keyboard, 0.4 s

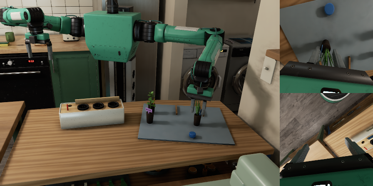R -513 373 1267, 0 100 0, 96 0 -27, 110. L 282 561 1040, 0 100 0, -90 0 44, 39. Base. Camera 643, 1 41 91, 100 -2 0

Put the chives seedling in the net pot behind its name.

L> r8 x2
